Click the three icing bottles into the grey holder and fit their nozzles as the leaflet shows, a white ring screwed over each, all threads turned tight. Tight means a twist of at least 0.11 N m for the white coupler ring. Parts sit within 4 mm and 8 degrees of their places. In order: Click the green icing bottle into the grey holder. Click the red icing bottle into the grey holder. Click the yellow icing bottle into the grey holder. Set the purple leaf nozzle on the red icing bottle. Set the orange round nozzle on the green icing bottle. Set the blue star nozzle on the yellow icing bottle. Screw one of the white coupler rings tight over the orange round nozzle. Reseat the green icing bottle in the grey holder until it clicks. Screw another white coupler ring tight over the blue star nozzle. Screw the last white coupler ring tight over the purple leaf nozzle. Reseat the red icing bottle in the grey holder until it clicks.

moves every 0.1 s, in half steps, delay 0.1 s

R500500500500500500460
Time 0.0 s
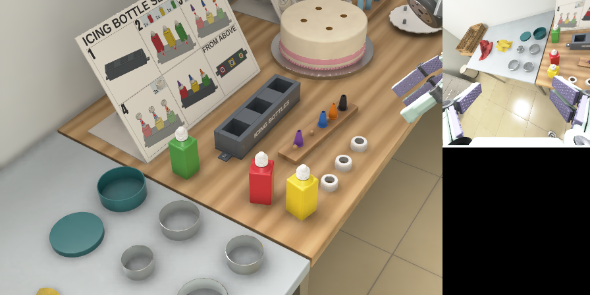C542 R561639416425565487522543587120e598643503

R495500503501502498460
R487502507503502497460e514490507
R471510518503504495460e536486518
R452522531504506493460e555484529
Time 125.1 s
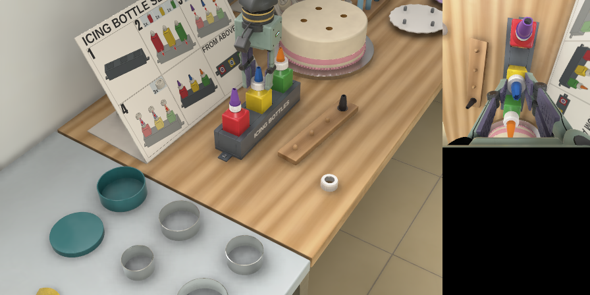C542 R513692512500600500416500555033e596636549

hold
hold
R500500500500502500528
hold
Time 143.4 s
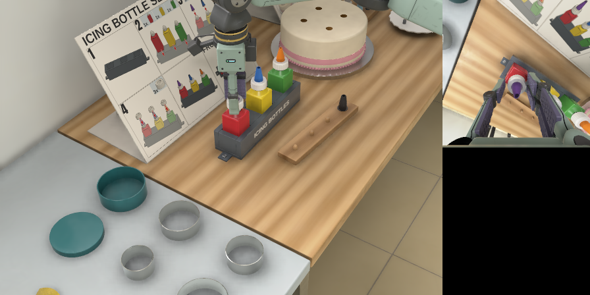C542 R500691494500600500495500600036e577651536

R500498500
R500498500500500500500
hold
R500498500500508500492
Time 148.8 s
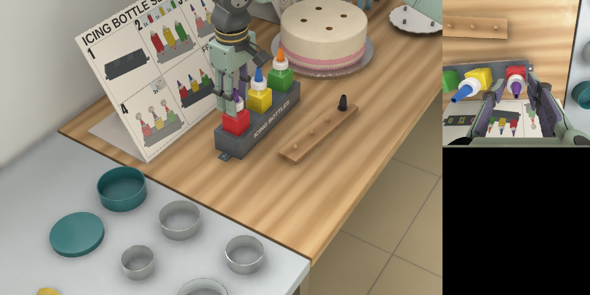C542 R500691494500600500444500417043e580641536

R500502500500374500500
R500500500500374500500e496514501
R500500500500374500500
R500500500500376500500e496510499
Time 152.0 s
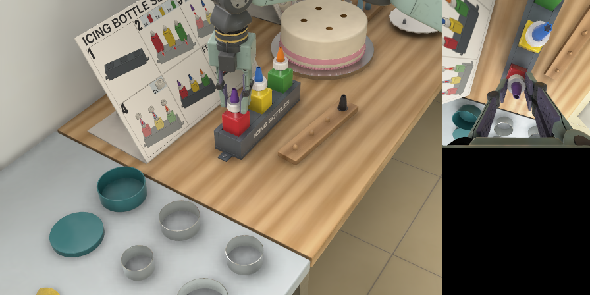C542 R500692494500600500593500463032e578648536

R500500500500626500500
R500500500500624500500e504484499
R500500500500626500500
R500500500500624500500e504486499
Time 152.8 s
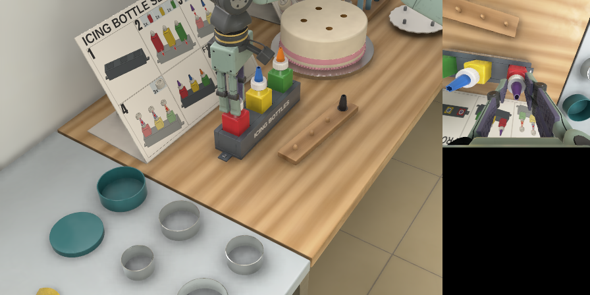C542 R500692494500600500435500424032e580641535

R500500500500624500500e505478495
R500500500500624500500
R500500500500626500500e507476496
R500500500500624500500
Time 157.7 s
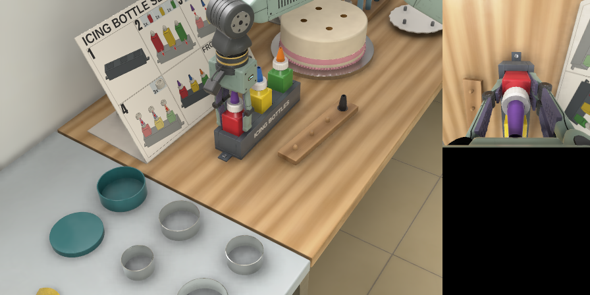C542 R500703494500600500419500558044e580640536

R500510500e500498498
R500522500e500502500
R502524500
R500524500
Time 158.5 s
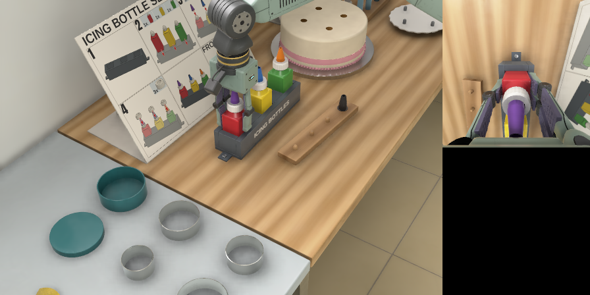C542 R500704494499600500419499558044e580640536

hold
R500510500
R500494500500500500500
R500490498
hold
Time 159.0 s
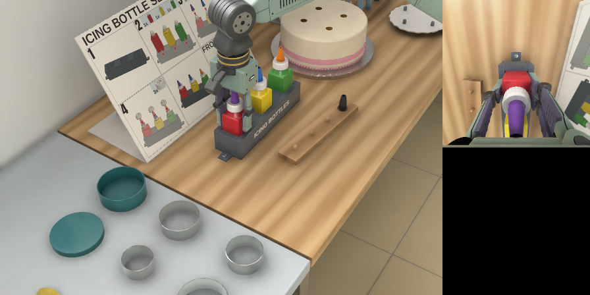C542 R500704494499600500419499558043e581640536

hold
R500494498
R500498498
hold
R500498498500500500517
hold
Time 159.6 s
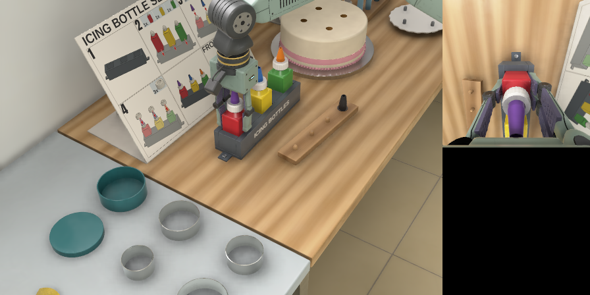C542 R500704494499600500419499558043e581640536

hold
R500502502
hold
hold
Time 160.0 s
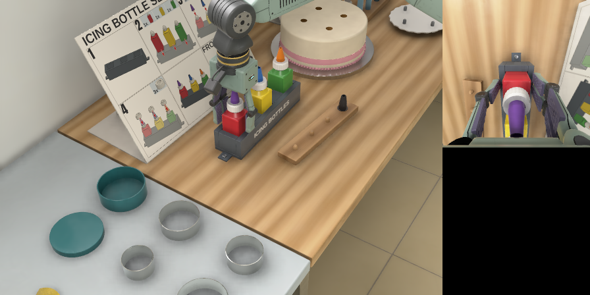C542 R500704494499600500419499558061e580640536

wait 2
R500490500
R500474500e500484494
R500450500e504472491
R500428500e505466488
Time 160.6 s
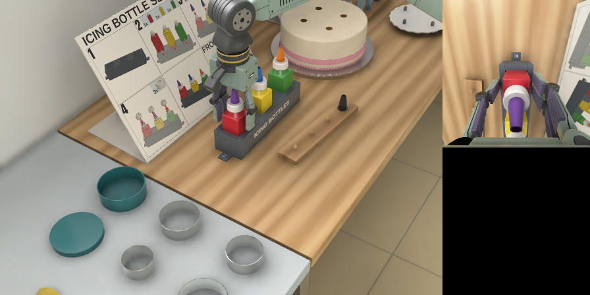C542 R500702494499600500419499558061e581639536

R500412500e504462484
R501402498e505458480
R506402499500500502500e508462483
R510410498501500506500e512478497
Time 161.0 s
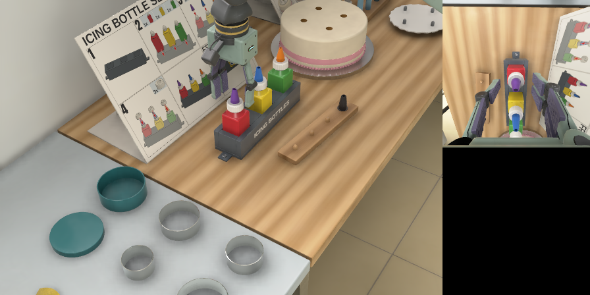C542 R500685494499600500419499559061e582631533

R510434499503500518500e524492523
R512454499502500532500e539506548
R515466500504500538500e544522559
R516466500504500538500e545522557
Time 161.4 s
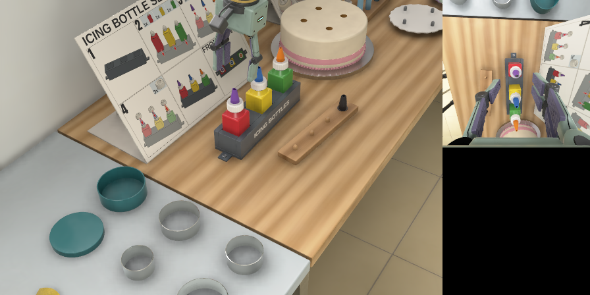C542 R502670493486599502420488558061e587628537

R514468498503500534500e539520546
R514472498502500531500e533524539
R510480499502500522500e523518527
R506488500502500514500
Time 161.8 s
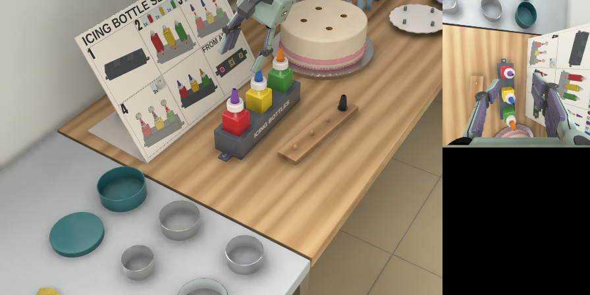C542 R506663493461592504426466558061e596633547

hold
R500500498499500502500
hold
R500500500
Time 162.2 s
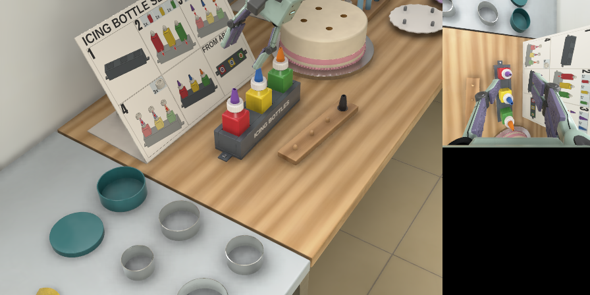C542 R507661493455589504428461558061e598634549

hold
hold
hold
hold
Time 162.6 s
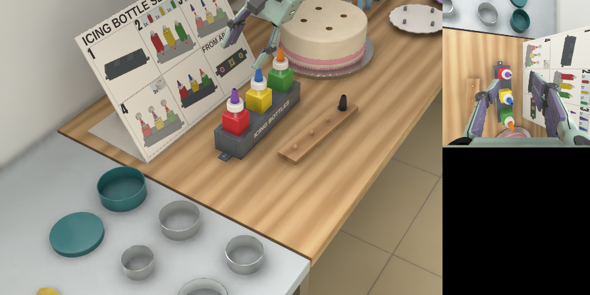C542 R507661493455589504428461558061e598634549

hold
hold
hold
hold
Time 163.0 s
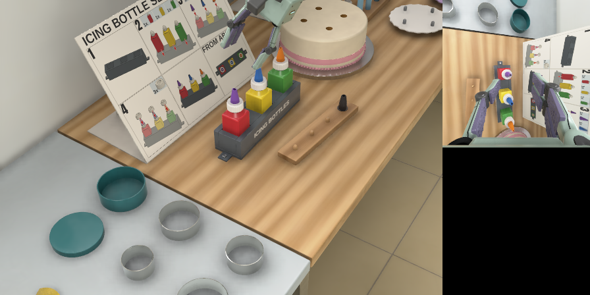C542 R507661493455589504428461558061e598634549

done
